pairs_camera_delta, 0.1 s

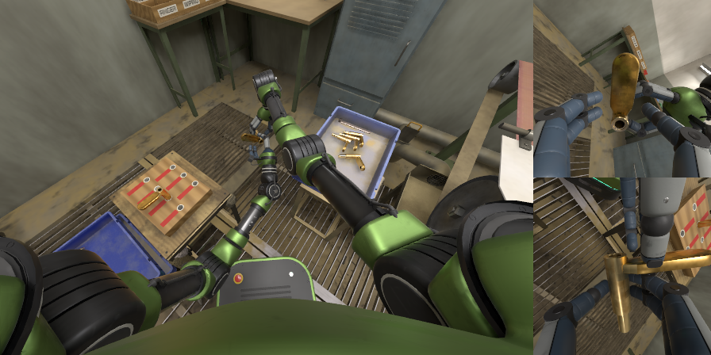R -42 -196 833, -41 70 59, -82 0 -57, 21, tips 0 -23 145, 12 14 147, -12 15 147. L -45 -157 787, -40 -73 56, 46 -69 -56, 51, tips 0 35 145, 12 -34 146, -12 -34 146. Base. Head -4 58. Camera 1283, 0 -53 -85

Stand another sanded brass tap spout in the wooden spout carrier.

R: position x=+0 y=-1 z=-1 rotation rx=-0.1 ry=-0.1 rz=+0.0 grip=-15 thumb thumb_x=+0 thumb_y=+18 thumb_z=-7 index index_x=+0 index_y=-17 index_z=-8 middle middle_x=+0 middle_y=-9 middle_z=-3 | L: position x=-6 y=-11 z=+9 rotation rx=-0.1 ry=-0.3 rz=+0.2 grip=+1 thumb thumb_x=+0 thumb_y=+0 thumb_z=+0 index index_x=+0 index_y=+1 index_z=+0 middle middle_x=+0 middle_y=+0 middle_z=+0 | base forward=+0 left=+0 turn_left=+0.0 | head pan=-0.1 tilt=+0.0
